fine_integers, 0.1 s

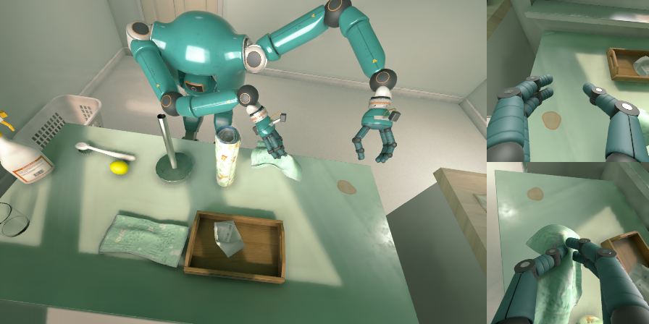R 469 377 908, 41 64 -65, 91 -28 30, 0, tips 0 -8 143, 12 5 146, -12 12 144. L 517 638 1009, 77 2 -64, 3 -100 1, 45, tips 0 32 145, 12 -31 147, -12 -30 147. Camera 990 231 1511, -60 2 -80, -10 99 10
46878,37718,90834,-20146,-17188,-11684,0,0,-797,14342,1152,480,14557,-1151,1168,14350,51690,63850,100938,-28412,-508,-13239,4530,0,3196,14501,1152,-3051,14656,-1151,-3037,14659

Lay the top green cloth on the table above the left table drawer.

46764,37631,87832,-20152,-17198,-11640,0,0,961,13344,1151,-1297,13649,-1151,281,13924,51684,63845,100960,-28409,-509,-13244,4582,0,3206,14497,1151,-3090,14647,-1152,-3108,14667
